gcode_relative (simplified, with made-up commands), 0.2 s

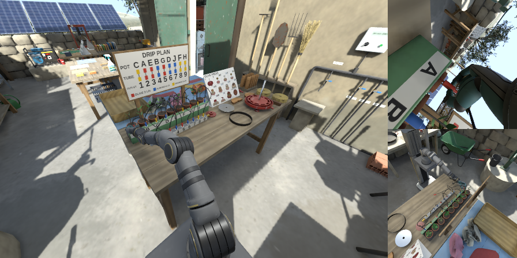R 791 -28 966, 85 -49 -18, 50 87 -1, 3, tips 15 28 90, 15 48 91, 5 38 52. Base. Head -39 39. Camera 7 105 1506, 60 -48 -63, -63 -78 0

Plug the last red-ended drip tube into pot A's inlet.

G91 G1 X-0.4 Y-0.6 Z-3.9 A0.0 B0.0 C0.0 S0.0
